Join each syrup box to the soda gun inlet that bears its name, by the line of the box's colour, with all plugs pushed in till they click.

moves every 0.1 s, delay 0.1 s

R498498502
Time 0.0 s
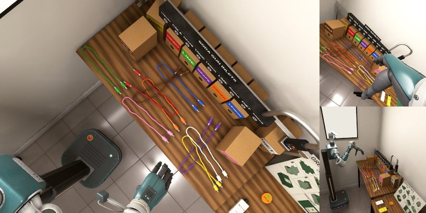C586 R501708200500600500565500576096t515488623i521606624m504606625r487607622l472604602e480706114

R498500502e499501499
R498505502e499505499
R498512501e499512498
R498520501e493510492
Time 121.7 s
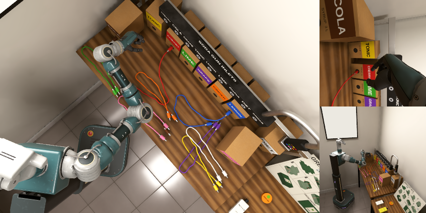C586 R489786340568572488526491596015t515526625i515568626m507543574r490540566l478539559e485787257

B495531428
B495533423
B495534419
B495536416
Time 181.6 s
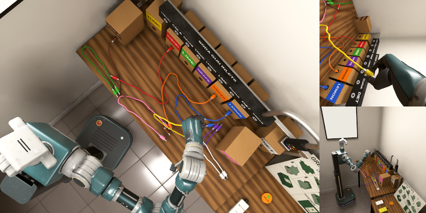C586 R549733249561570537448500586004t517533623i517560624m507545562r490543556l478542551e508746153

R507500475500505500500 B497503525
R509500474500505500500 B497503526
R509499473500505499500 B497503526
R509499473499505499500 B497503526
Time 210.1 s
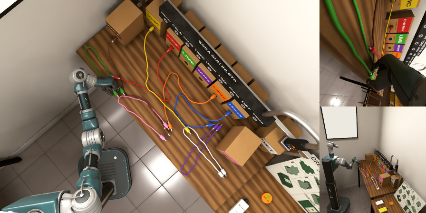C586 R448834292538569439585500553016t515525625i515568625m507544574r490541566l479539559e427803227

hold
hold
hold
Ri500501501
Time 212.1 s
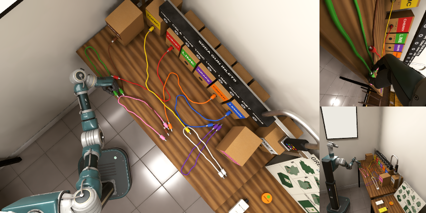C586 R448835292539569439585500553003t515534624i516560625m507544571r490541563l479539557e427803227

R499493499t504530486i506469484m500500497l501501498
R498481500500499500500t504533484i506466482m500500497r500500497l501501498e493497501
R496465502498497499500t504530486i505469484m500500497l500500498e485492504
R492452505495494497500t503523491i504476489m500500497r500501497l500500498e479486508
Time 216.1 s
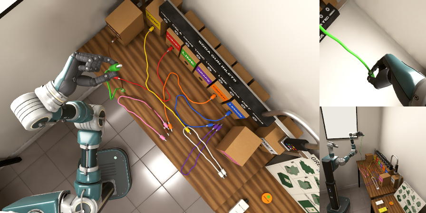C586 R481653279600500502498500600003t517534624i516560625m507545563r490543556l478542551e443727252

R543500459501503500500t501522492i504478491m500500499l501500499
R543499459501503500500t500515495i503484494r499500499
R542500459500503500500
R542499459500503500500
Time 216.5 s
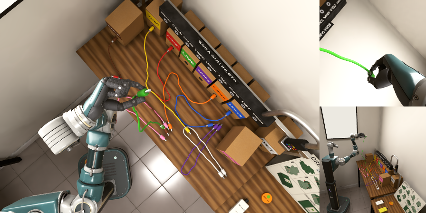C586 R499653263600499498502500600004t515533624i518560625m507545562r490543555l478542550e454728250

R542499459500503500500t502516495m499500501l500500501
R543499459500503501500
R542500459500503501500
R542502459500503500500
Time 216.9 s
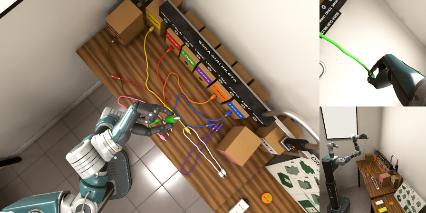C586 R517653246600500494506500600005t515533624i516560625m506545562r489543555l478542551e465725247

R541508460500504500500t503518494i502483494
R540515461500505501500t503522492i503480492
R536523463500507502500t503520493i503481493
R531532465501508503500t502516495i502484494
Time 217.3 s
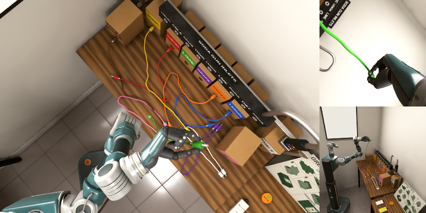C586 R534658230599501488512500599004t516533624i517560625m506545563r489543555l478542551e477725242

R525539470501508503500t502517494i502482493e518532494
R520543475501509503500t502521492i503479491e511537497
R514539481500508503500t502525490i504476489e508536498
R508530486500506503500t503528488i505473487
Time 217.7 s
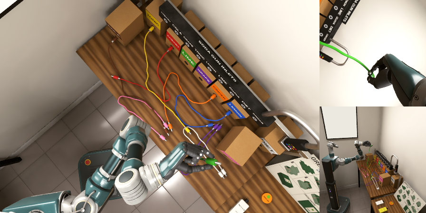C586 R544674219597505477523500597004t516533624i517560625m506545563r489543555l478542551e484737239

R504519491500504502500t503531486i504470485
Rt505534484i505467482
R499501498t504527489i505473488
Rt502519493i503481492m500501499l500501499
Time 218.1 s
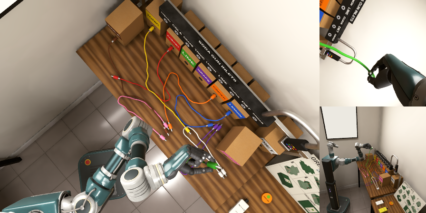C586 R546681216596506472528500596003t516534624i516559625m506545563r489543555l478542551e485745239

Rt502515495i503485495
Rl501500500
hold
R498502499501500501500
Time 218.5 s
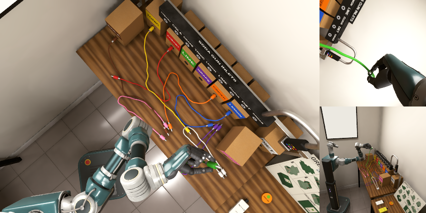C586 R546681216596507472528500596005t517533624i517560626m506546562r489543555l478542550e486745239

R496513502501500502500
R493526507501501503500
R491540512501502505500
R489549515502502506500
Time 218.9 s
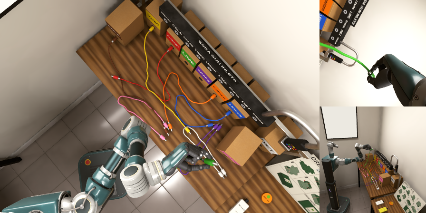C586 R544690219595511471529500596005t517533624i517560626m506546562r489543555l478542550e482753240

R488554517502502507500t501519494i502480492m500499501r500500501
R487553518503501508500t502522492i503477490e468546503
R487552520503499509500t502526490i504473488e465542502
R486550523503497509500t503529487i506471486
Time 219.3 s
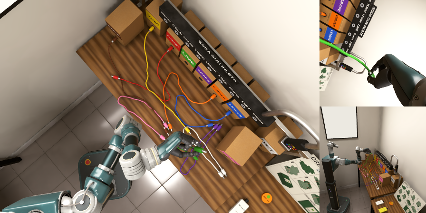C586 R539712227593521471530500595004t516534624i516560625m506545562r490543556l478542551e470772241

R485549526502495509500t502527488i505473487
R485548528502494509500t502522491i504477490r500500499
R485547529502493509500t501514495i503484494
R485546529502493509500
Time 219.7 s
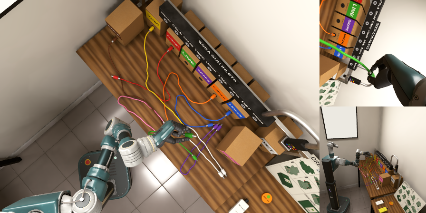C586 R534733238592533479522500597003t515534624i521560626m506545563r490543556l478542550e456786239

R485546529502493510500i497483493e475530486
R485546530502492510500t503515495e491535476
R486546530501492509500e499536470
R487546531501491509500t503517494e504535466
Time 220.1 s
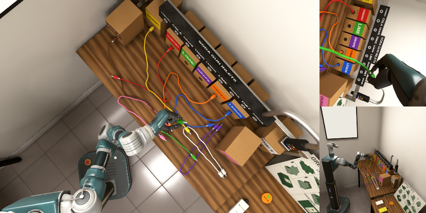C586 R528752251589545489512500599004t516533624i516560625m506545563r490543555l478542550e450799230

R488545533501489509500t503521492i504479491e507530467
R490543535501487508500t502517494i503483493e511526467
R493541537500485507500t502521493i504479492e509519473
R495540539500484506500t502524491i504476490e503513482
